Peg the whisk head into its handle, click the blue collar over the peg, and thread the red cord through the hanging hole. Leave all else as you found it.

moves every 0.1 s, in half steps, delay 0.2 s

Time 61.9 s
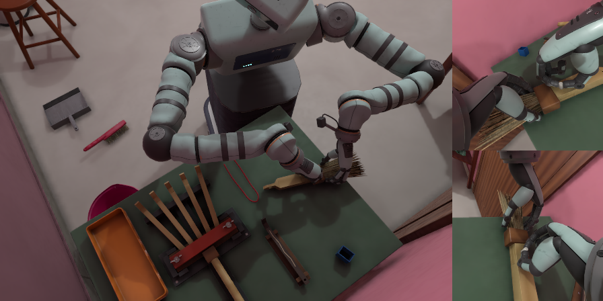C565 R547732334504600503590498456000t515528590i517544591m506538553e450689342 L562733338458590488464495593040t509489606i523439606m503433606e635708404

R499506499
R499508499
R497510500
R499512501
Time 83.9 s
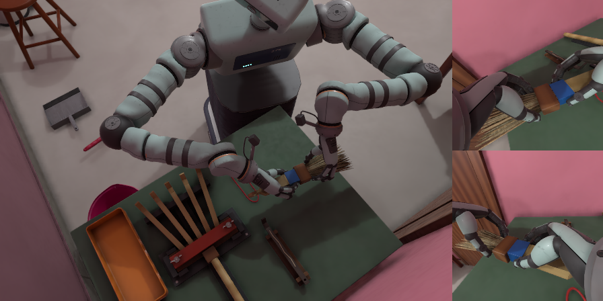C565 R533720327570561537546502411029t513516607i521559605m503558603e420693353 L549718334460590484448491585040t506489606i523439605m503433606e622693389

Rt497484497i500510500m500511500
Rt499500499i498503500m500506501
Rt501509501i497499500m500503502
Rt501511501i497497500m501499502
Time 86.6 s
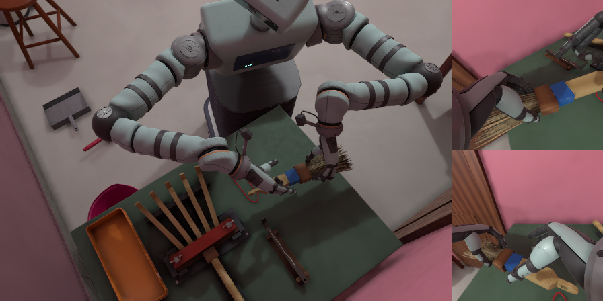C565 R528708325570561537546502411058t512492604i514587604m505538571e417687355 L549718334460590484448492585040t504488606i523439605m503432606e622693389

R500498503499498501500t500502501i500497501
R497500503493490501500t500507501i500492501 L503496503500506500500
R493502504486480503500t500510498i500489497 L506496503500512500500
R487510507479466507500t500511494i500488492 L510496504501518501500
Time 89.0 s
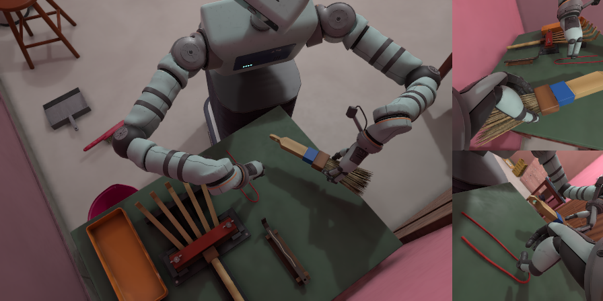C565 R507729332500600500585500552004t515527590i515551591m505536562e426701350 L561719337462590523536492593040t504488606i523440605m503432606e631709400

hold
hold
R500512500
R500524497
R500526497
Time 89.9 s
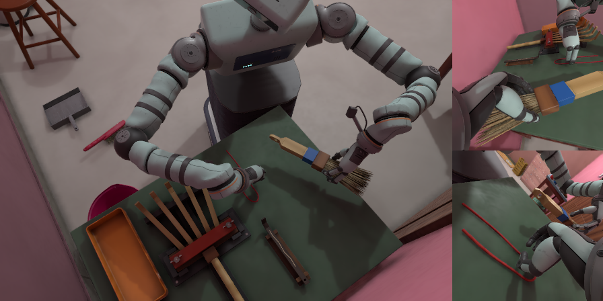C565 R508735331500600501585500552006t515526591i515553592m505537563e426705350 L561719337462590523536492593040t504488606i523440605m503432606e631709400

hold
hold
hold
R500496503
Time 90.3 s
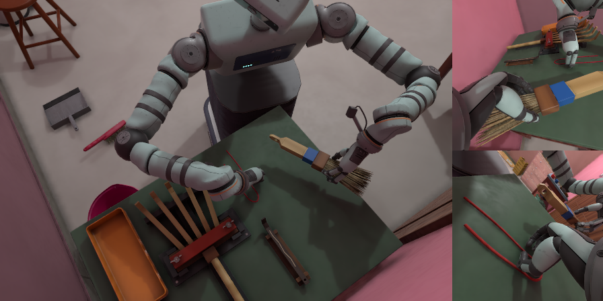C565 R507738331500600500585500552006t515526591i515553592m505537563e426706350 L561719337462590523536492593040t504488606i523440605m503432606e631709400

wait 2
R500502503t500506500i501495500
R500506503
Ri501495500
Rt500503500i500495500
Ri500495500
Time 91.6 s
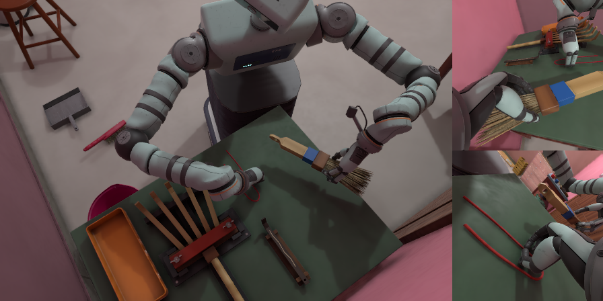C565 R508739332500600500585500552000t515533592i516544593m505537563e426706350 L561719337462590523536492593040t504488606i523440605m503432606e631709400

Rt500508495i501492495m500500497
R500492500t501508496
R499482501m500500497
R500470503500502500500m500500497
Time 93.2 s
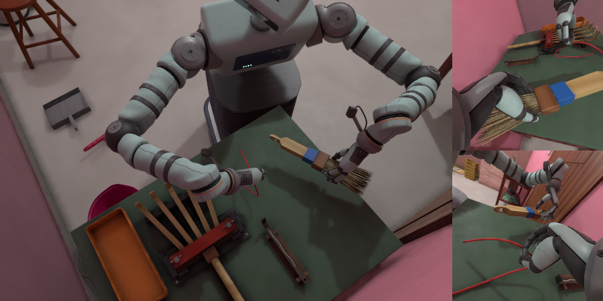C565 R507719329510594534599489502000t516533591i517544592m505538553e421697352 L561719337462590523536492593040t504488606i523440605m503432606e631709400

R499486496524538499500
R497486494524536499500
R496486496525536501500
R497486497524534499500
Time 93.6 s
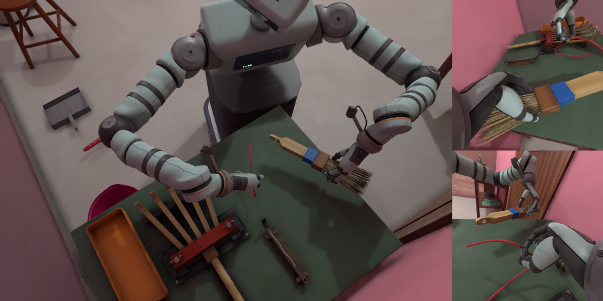C565 R507717328520586546596491475000t516533591i517544592m505538553e418696354 L561719337462590523536492593040t504488606i523440605m503432606e631709400

R497488497521532499500
R499490499518524499500
R500490500513518499500e496490504
R500494500508512500500
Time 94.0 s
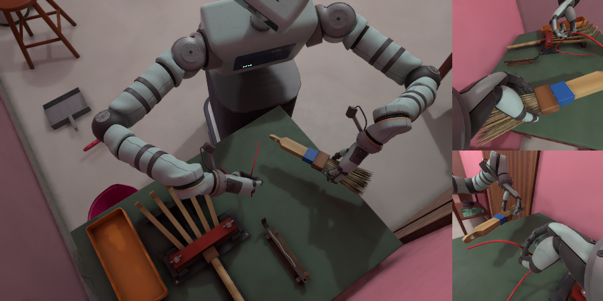C565 R507714327533577554587497450000t516533591i517544592m505538553e414693357 L561719337462590523536492593040t504488606i523440605m503432606e631709400

R499494501503506500500
R500496503500502500500
hold
R500498503500500500500
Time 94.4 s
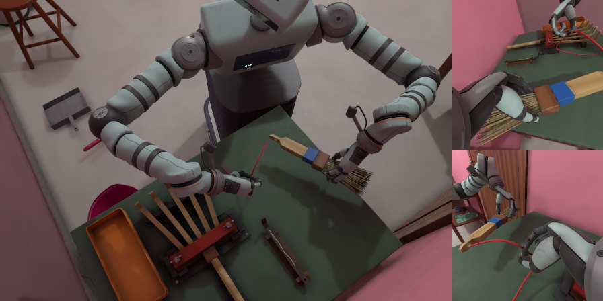C565 R507713327538574555583500444000t516533591i517544592m505538553e412691359 L561719337462590523536492593040t504488606i523440605m503432606e631709400

hold
R500496503
hold
hold
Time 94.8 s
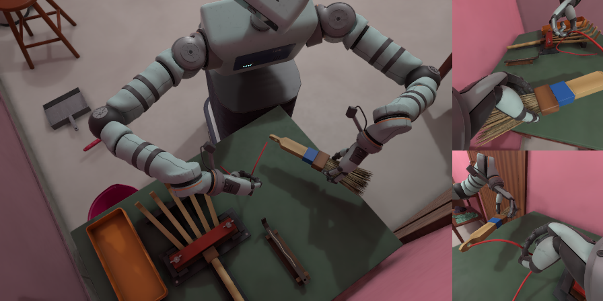C565 R507713327538574555583500444000t516533591i517544592m505538553e412692359 L561719337462590523536492593040t504488606i523440605m503432606e631709400

hold
hold
hold
R503498503
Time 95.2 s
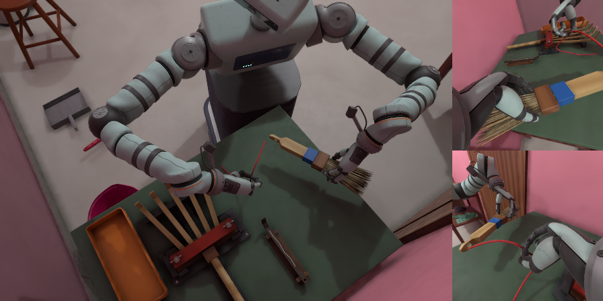C565 R507713327538574555583500444000t516533591i517544592m505538553e412691359 L561719337462590523536492593040t504488606i523440605m503432606e631709400

R507502504
R514506506
R520508506
R521510508
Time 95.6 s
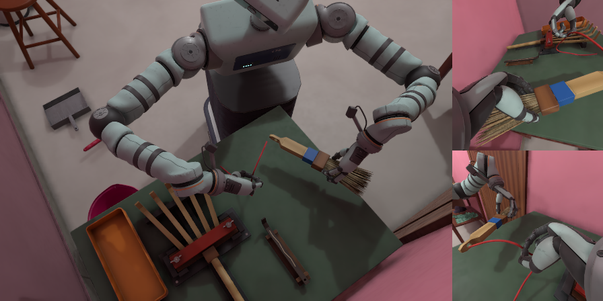C565 R509715327538574555583500444000t516533591i517544592m505538553e413692358 L561719337462590523536492593040t504488606i523440605m503432606e631709400

R521510510
R518508513
R515506516
R511504517
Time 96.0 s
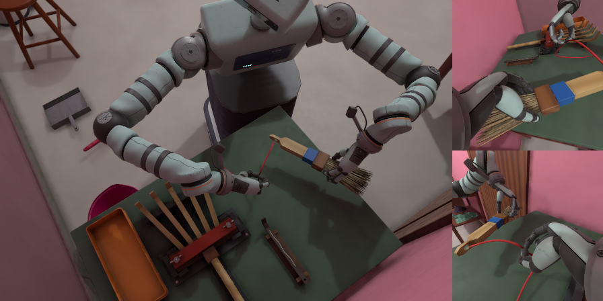C565 R513717329538574555583500444000t516533591i517544592m505538553e415694356 L561719337462590523536492593040t504488606i523440605m503432606e631709400

R507504519
R505506520
R507508521
R507510524
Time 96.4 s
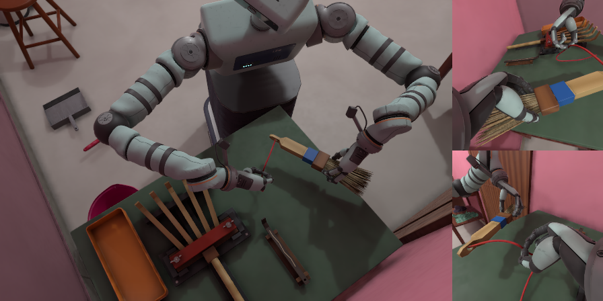C565 R515719332538574555583500444000t516533591i517544592m505538553e415694356 L561719337462590523536492593040t504488606i523440605m503432606e631709400

R507512524
R507512524
R505510523
R504506516
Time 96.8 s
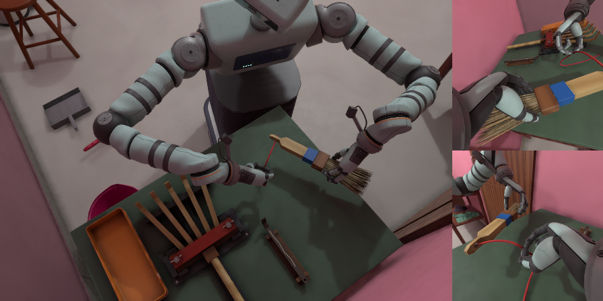C565 R517722337538574555583500444000t516533591i517544592m505538553e414695357 L561719337462590523536492593040t504488606i523440605m503432606e631709400

R504502510
R503500506
hold
hold
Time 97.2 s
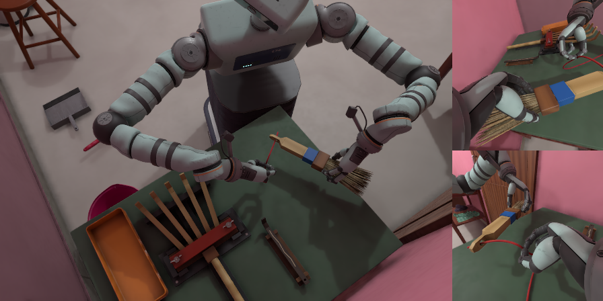C565 R518724339538574555583500444000t516533591i517544592m505538553e414695357 L561719337462590523536492593040t504488606i523440605m503432606e631709400

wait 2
R503494511490502507500
R505494520480502514500
R508494526474504519500
R508494528471504522500
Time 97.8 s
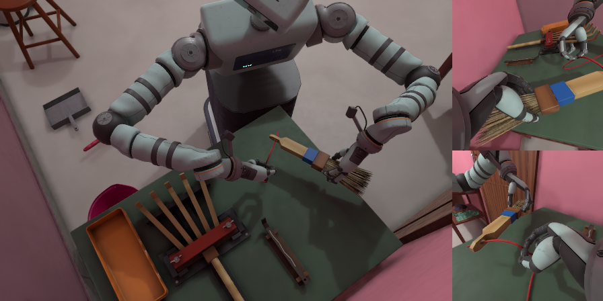C565 R518724341536578551582500443000t516533591i517544592m505538553e414692357 L561719337462590523536492593040t504488606i523440605m503432606e631709400

R508492528471504522500
R508494528473504521500
R509494530471504522500
R508496526471504522500 L497498500
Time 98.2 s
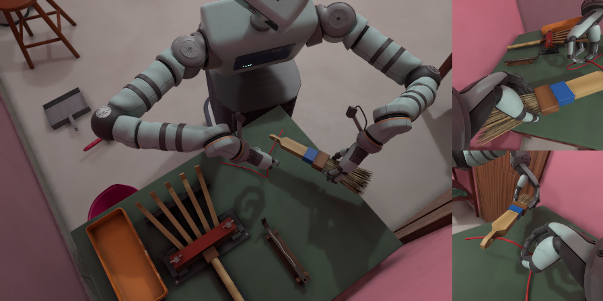C565 R519724345525591535581501441000t516533591i517544592m505538553e416687356 L561719337462590523536492593040t504488606i523440605m503432606e631709400

R496506510471504519500 L485508484500502500500
R482520493471504519500 L471518464
R468530475477506516500 L459528451499502499500
R463534467483506511500 L455534447
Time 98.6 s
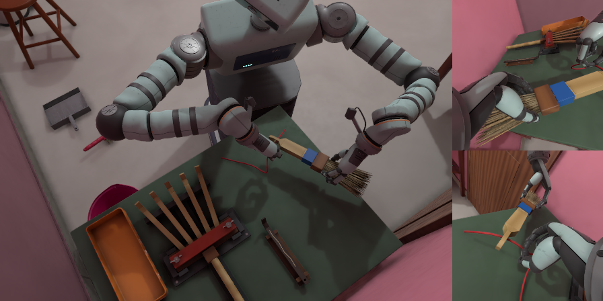C565 R519725348508599510578500438000t516533591i517544592m505538553e423681353 L559721334462590523537492593040t504488606i523440605m503432606e628710396

R471534472490504507500 L466532461497502500500
R485530484e491512503 L482528481
R494524494 L494524494
R499518501 L499520501e492522500
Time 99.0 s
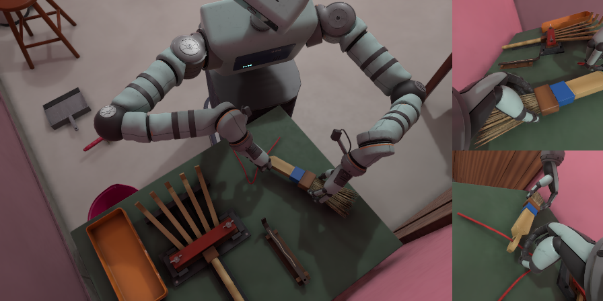C565 R512733341501600499576499435000t516533591i517544592m505538553e419684354 L551729324463590523539492592040t504488606i523440605m503432606e620714390

R500510503 Le494518500
L501500501
hold
hold
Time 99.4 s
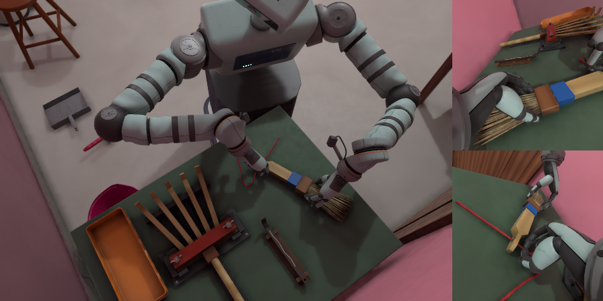C565 R512737341501600499576499435000t516533591i517544592m505538553e419686354 L550733324463590523538493592040t504488606i523440605m503432606e619717390

Lt502489499i501495500m500496500
Lt502508497i502484500m500486499
Li502484500m500485500
Li501483499m499485499
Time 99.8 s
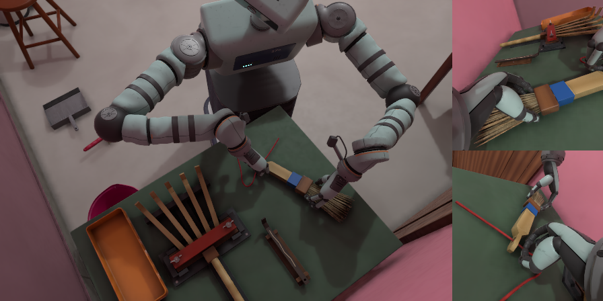C565 R512737341501600499576499435000t516533591i517544592m505538553e419686354 L551733324463590523538493592044t505487605i523433606m503426606e619717390

L500498503t500505499i498492499m500498500
Lt500502500i495500500m500506500
Li495504500
Li496504500m501505499
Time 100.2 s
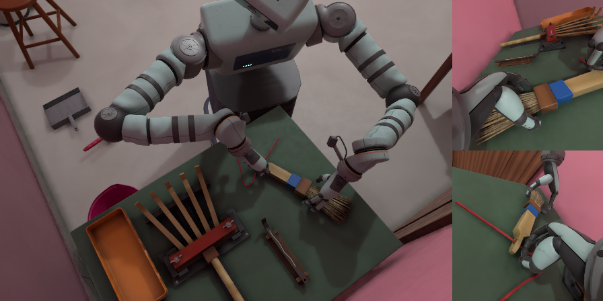C565 R512737341501600499576499435000t516533591i517544592m505538553e419686354 L550733324463590523538493592065t506496603i522419605m503418606e619717390

hold
Lm500501500
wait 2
Rt500506496i500494496m500500501
Rt499500498i499501498m500499504
Rt499492500i498509499m500499507
Rt499489500i498513500m500501506
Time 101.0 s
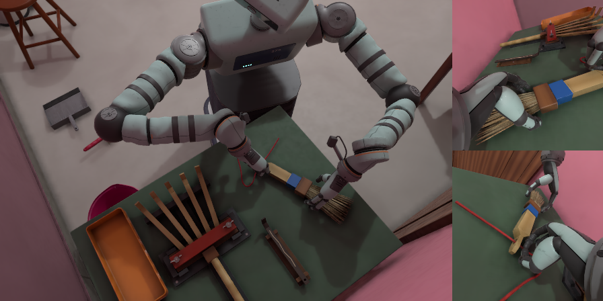C565 R512737341501600499576499435000t515532591i517544592m505537554e419686354 L550733324463590523538493592060t506496603i518423605m503423606e619717390

Ri497512500m500500505
Ri498506500m500500504
hold
hold
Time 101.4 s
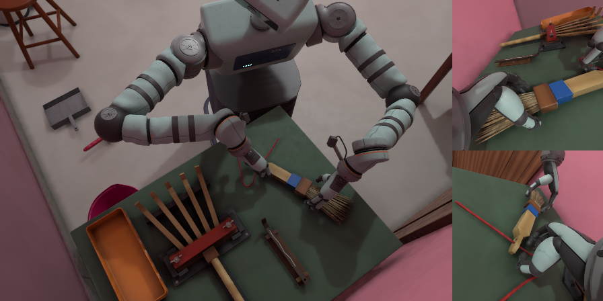C565 R512737341501600499576499435012t514522591i514557591m505537561e419686354 L550733324463590523538493592060t506496603i518423605m503423606e619717390

R500488503 L500488503
R500472503 L500472503
R497452497 L503454500
R492434488 L509438497
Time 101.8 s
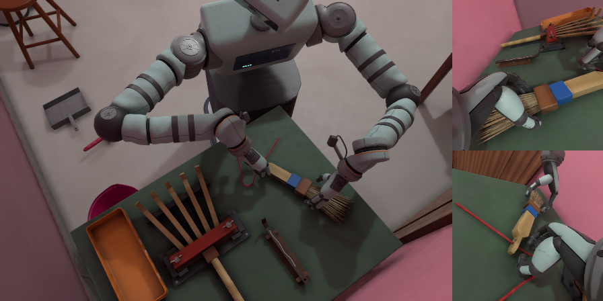C565 R512734341501600499576499435013t514522591i514557591m505537562e419684354 L550730324462590523538493592060t506496603i518423605m503423606e619716390

R489428483 L514432495
R486432480 L517436492
R486442480 L517446492
R489458486 L514460495
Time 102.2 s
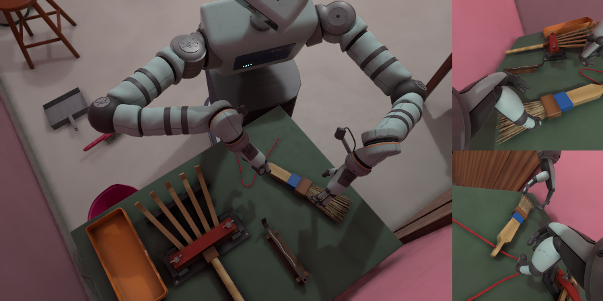C565 R509720337501600499576499435013t514522591i514557591m505537562e417678358 L553717322463590523538493592060t506496603i518423605m503423606e619707388

R496474493 L507474499
R499488499
hold
hold
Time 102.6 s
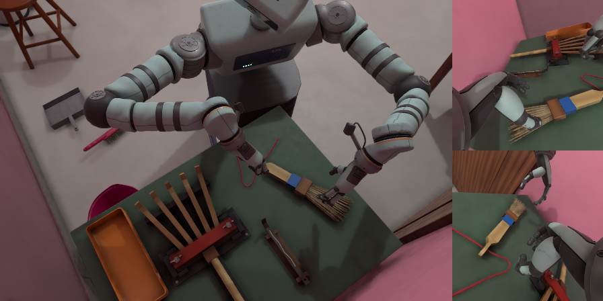C565 R508714335501600499576499435013t514522591i514557591m505537562e416676359 L555711321462590523538493592060t506496603i518423605m503423606e619703387

hold
hold
hold
hold
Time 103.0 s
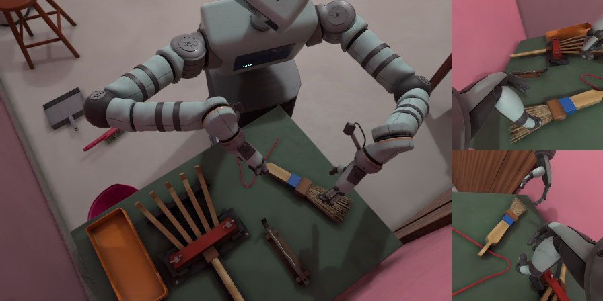C565 R508714335501600499576499435013t514522591i514557591m505537562e416676359 L555712321463590523538493592060t506496603i518423605m503423606e619703387

hold
hold
hold
hold
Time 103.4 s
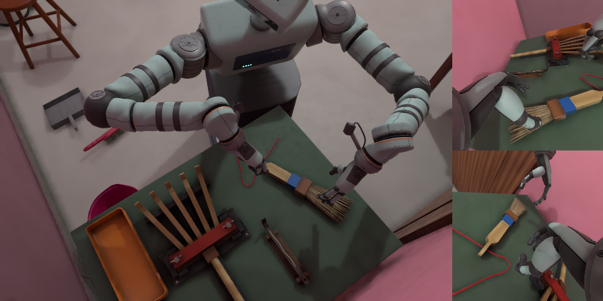C565 R508715335501600499576499435013t514522591i514557591m505537562e416676359 L555712321463590523538493592060t506496603i518423605m503423606e619703387

done
